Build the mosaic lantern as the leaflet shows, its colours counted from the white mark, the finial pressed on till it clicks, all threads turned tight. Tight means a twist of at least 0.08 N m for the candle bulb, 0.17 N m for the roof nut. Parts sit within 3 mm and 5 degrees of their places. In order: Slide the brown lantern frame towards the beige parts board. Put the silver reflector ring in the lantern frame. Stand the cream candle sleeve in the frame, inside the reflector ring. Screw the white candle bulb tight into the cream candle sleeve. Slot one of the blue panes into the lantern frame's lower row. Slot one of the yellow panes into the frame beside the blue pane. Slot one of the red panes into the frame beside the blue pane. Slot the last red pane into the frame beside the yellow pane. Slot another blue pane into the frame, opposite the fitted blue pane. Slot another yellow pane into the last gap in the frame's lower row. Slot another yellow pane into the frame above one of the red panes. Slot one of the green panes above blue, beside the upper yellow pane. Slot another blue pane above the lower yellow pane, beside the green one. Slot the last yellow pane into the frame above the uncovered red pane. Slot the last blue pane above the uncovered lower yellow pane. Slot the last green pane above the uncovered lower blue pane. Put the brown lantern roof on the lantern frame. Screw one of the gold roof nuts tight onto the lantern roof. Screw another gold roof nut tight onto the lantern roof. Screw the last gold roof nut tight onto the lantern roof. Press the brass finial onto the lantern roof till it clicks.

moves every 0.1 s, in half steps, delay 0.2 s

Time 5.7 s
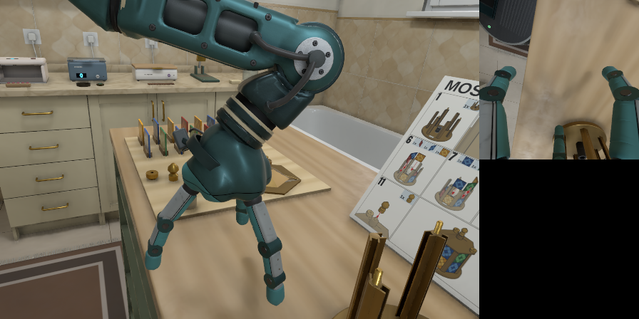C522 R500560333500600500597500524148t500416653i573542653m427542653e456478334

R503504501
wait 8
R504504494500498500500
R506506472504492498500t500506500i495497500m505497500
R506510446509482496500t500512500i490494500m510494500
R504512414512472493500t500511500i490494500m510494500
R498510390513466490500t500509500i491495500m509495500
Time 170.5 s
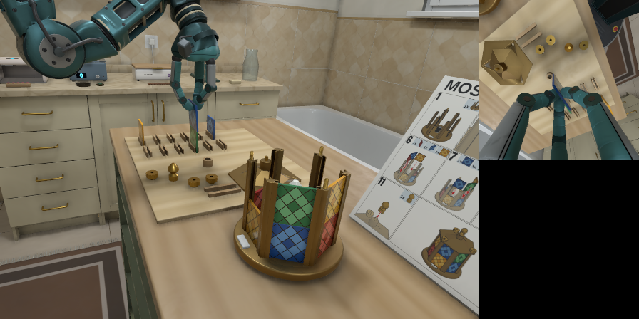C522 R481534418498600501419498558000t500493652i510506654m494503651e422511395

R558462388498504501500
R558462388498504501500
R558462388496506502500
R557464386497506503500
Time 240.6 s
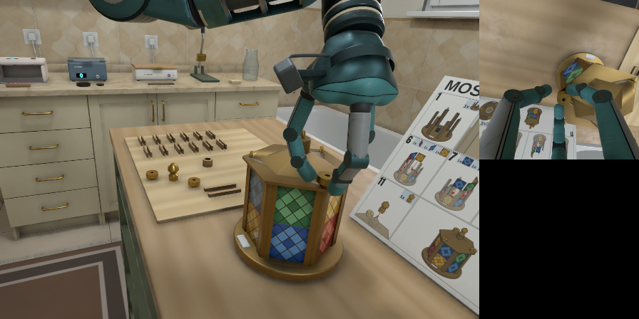C522 R532536340499600500491500600031t500477653i521512653m479512653e465486368

R513498547i496498498
R497500536i494497497
R474504515i497498498
R458506498
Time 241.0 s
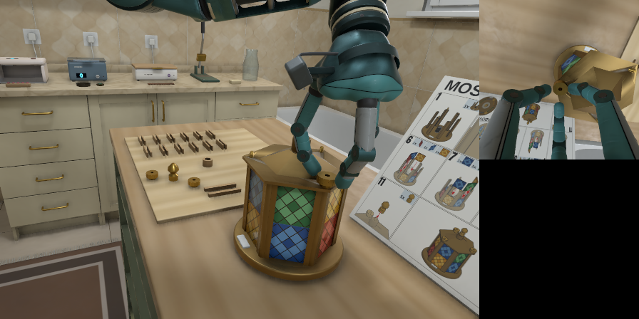C522 R533535347500600500491500600031t500475653i521512652m480511653e467485372

R452508489i501500501
R471508482t500505499
R502502473
R525502466t500501500
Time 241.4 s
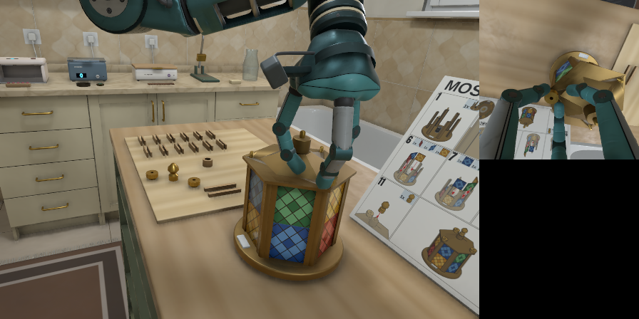C522 R526535345500600500490500600031t500476653i520512653m479512653e461491371

R534504462
R532504483t500499500m505497498
R525502514
R518500538m501500499
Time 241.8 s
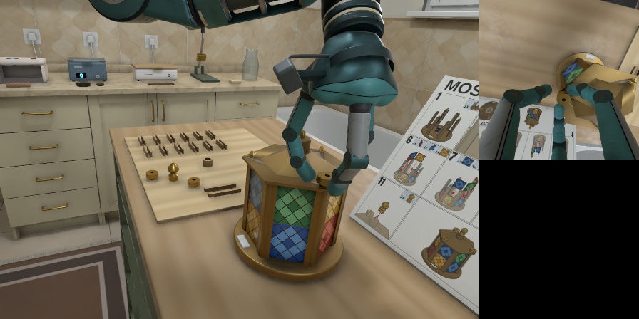C522 R532536340499600500491500600031t500477653i521512653m479512653e465486368

R513498547i496498498
R497500534
R474504515
R458506498
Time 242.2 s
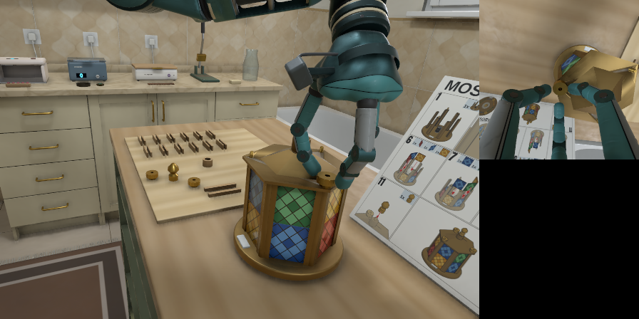C522 R533535347500600500491500600031t500475653i521512652m480512652e467485372

R453508491
R471508482t500505499
R502502473t500504499
R524502464t500501500
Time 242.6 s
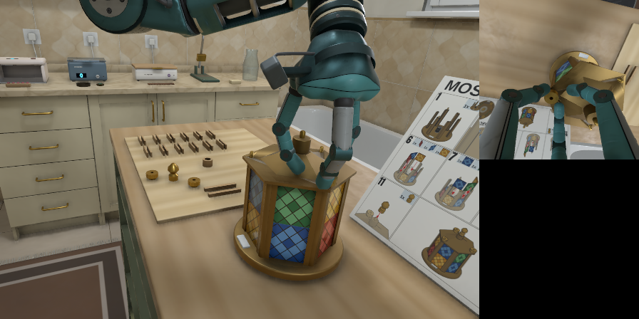C522 R526535345500600500490500600031t500476653i520512652m479512652e461491371

R534504462
R532504483t500499500m504497499
R525502514
R519498540i499500500
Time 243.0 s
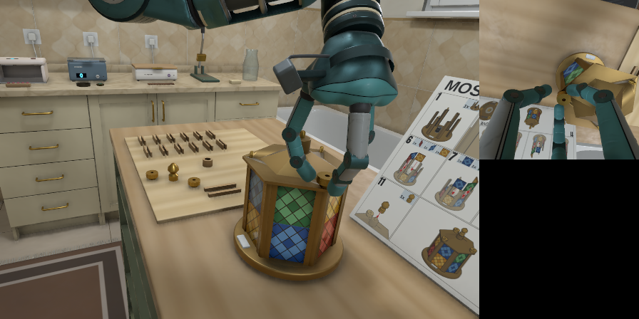C522 R532536340499600500491500600031t500477652i521512652m479512652e465486368

R515498546
R498500522i495497499
R479506491m499500500
R477506481i499500500
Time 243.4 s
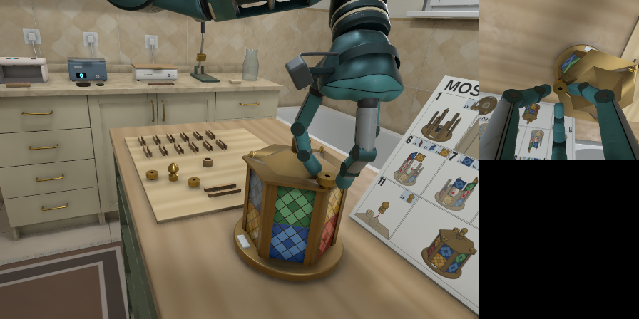C522 R534535346500600500490500600031t500476652i521512653m480511652e467485371

hold
R497500497
hold
hold
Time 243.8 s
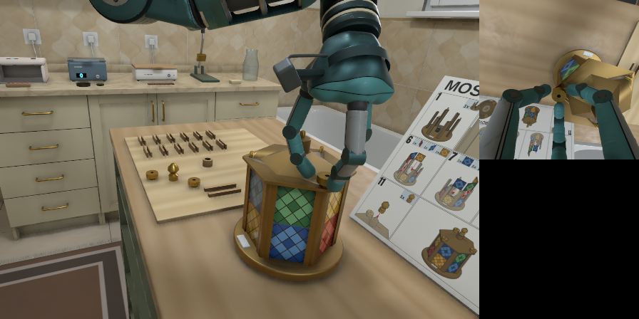C522 R530535343500600500491500600030t500476652i520511652m480512652e464487371

hold
R503504497
R505504496
hold
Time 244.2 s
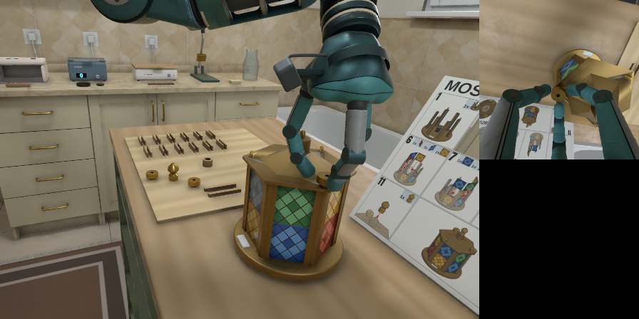C522 R531536344500600500491500600030t500476652i520512652m480512652e464487371

hold
hold
R518502512
R528502521
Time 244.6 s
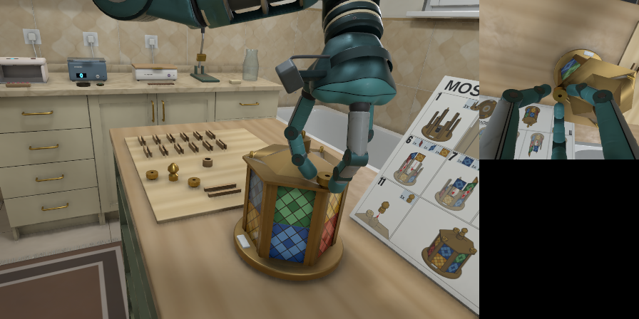C522 R531536343500600500491500600030t500476652i520512652m480512652e465487370

R509500518
R477502507
R458504498
R455504490
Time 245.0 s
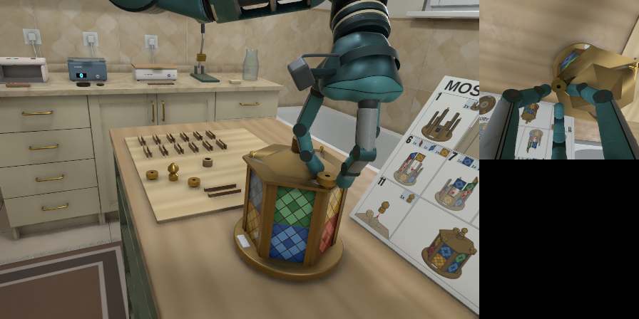C522 R533535346500600500491500600031t500475653i520511652m480512652e466486372

R475504480t500505499
R505502470
R524502464t500501500
R531504466m504498499
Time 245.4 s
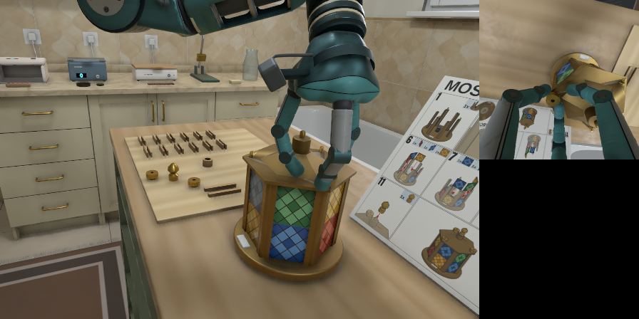C522 R528535343500600500490500600032t500477652i520512652m476514653e462489370

R530504488t500499500m505497499
R525502518m502499500
R521500541
R517498547i495497498
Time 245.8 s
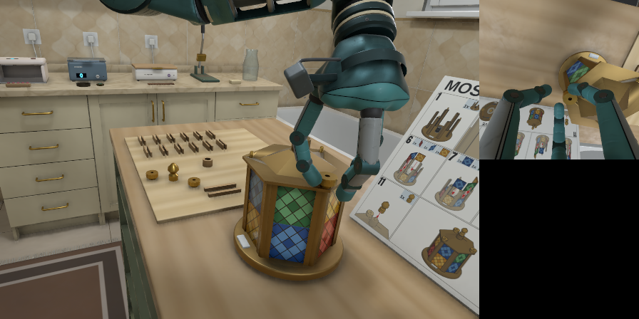C522 R533536340499600500491500600033t500477652i525514654m480511652e467484369

R500500537i492496497
R476504514i494496498
R458506498i499499500
R454506489
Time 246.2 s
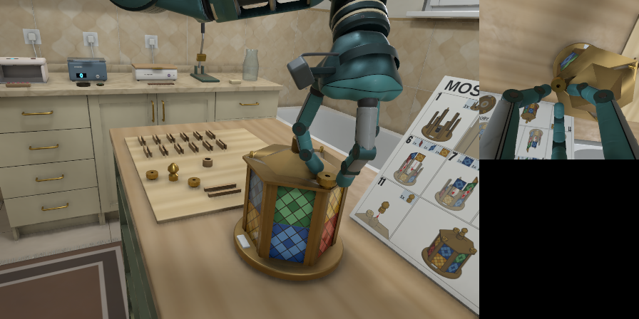C522 R533535347500600499490501600031t500474653i520511652m480512652e466486372

R471506477t500505499
R500502470t500504499i501501500
R522502465t500501500
R533502465
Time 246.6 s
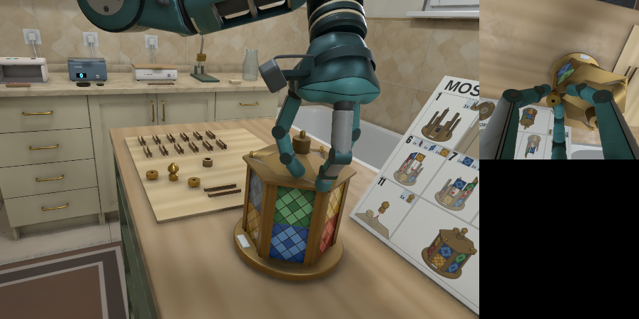C522 R528536343500600500490500600032t500477652i520511652m476514654e462490370

R531504487m505497498
R527502517
R520498539m501500500
R517498551i496498499
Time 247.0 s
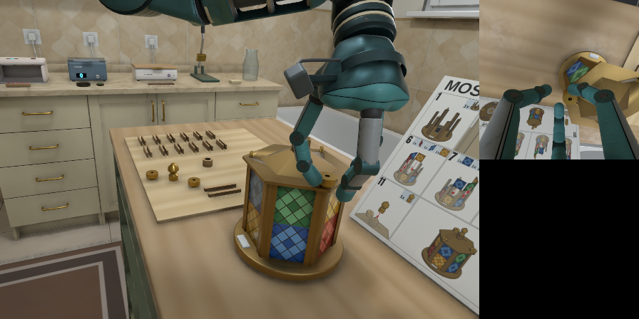C522 R533536339499600500491500600032t500477653i524514653m480511652e467484369

R500500543i493496498
R477504518i493496498
R460506497i498499500
R451508486
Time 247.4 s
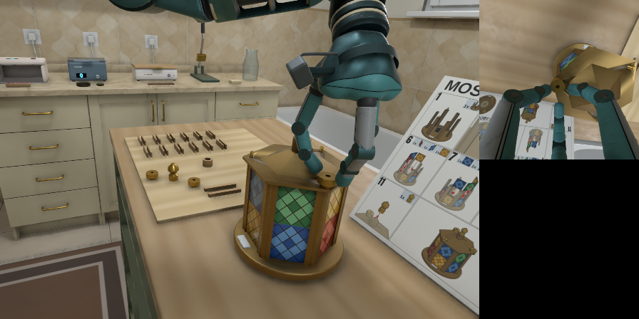C522 R534535347501600499490501600031t500475653i520511652m480512653e466486372

R465510478i501501501
R499502470t500504499
R523502467t500501499
R533504465
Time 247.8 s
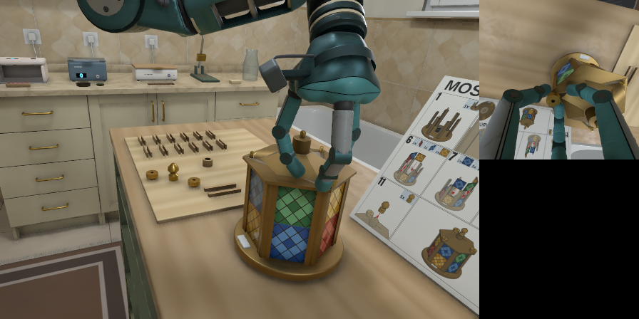C522 R528535343500600500490500600033t500477653i520511653m476514654e462489370

R531504485t500499500m506497498
R526502515
R519500540i499499499m500500499
R515498548
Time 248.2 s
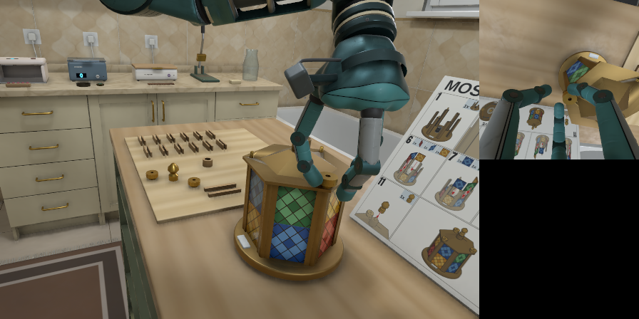C522 R533536340499600500491500600033t500477652i524514654m480511653e467484369

R502500527i493496497
R483506496500496500500i494496497
R479510481500470500500i498499499
R488508486500440500500
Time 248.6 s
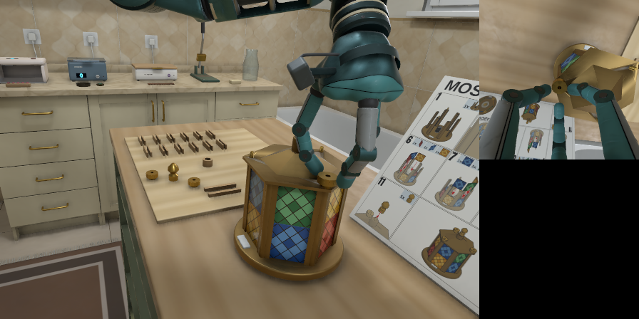C522 R533536345500600500489500599030t500476652i520512652m480512652e466486371

R495504493500424500500i501500501m500500501
R498502501500422500500
R501502502499422498500
R503504501499428498500
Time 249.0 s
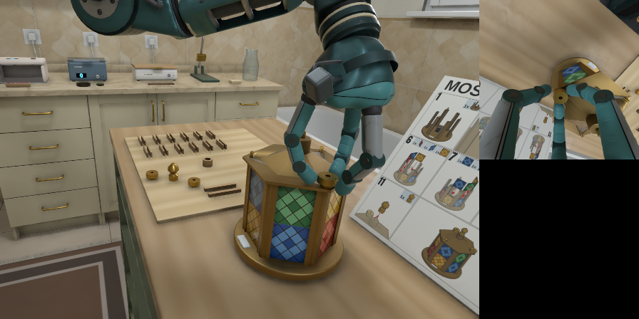C522 R531536343499600500445500583031t500476652i520512652m479512653e458493369

R501502497500454500500
R499502498502482499500
hold
R500502500500500500500
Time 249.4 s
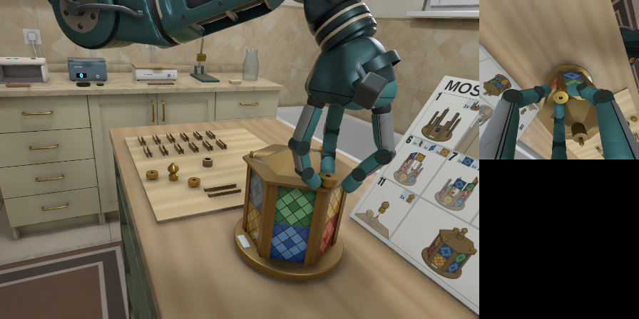C522 R532536343500600500420500560031t500476652i521512653m479512653e455496368

hold
hold
R500504500
hold
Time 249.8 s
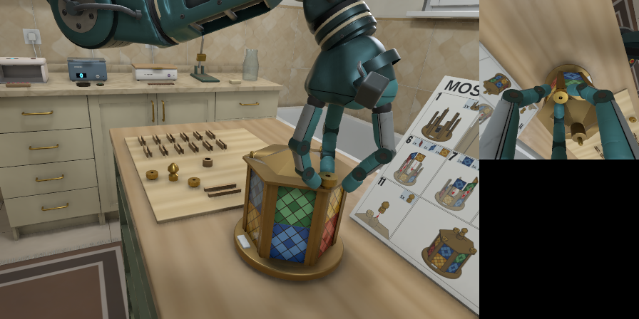C522 R532536343500600500420500560031t500476652i521512653m479512653e455496368

hold
hold
R498502501
R496502502
hold
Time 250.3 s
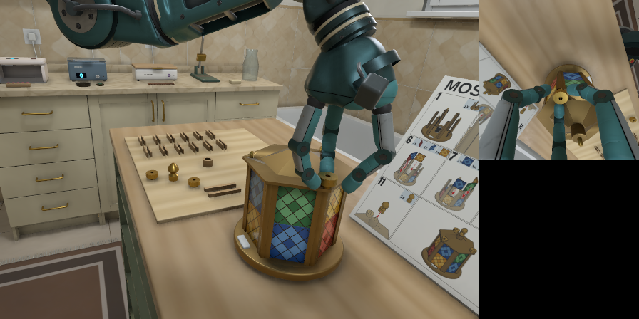C522 R532536343500600500420500560031t500476652i521512653m479512653e455496368

hold
R500502500
hold
Rt500505500i495497500m505497500
R500504500500502500500
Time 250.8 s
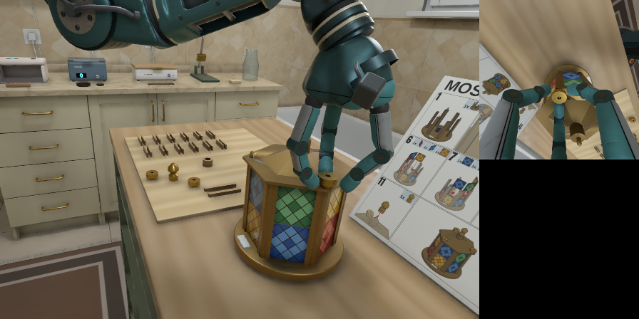C522 R531536343500600500420500560031t500476652i521512653m480512653e454496368

Rt500505500m505497500
R500504500500502500500t500505500i495497500m501499499
R500504500500504500500t500505500i499500500
Rt500504498i493496497m508495496
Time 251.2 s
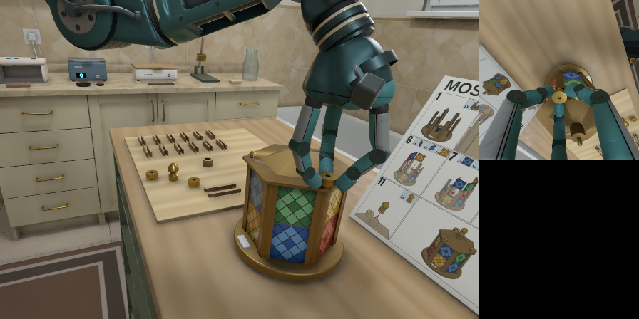C522 R531536343500600500420500561022t500482653i516509653m483510653e454496368

R500504500500502500500t500513493i482490489m521488489
R500504500500502500500t500518490i475486484m527485484
R500502500500510500500
R500502500500524500500t500517491m524486486
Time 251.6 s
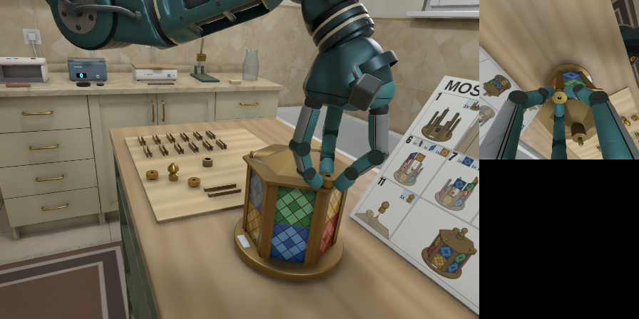C522 R531537343500600500422500562018t500484652i515509652m484509652e454496368

R499502498500534500500
R500502500500536500500t500518490i475486483m525486484
R498502501500536500500t500520488i472484480m528484481
R498502501500536500500t500522487i469482477m530483478
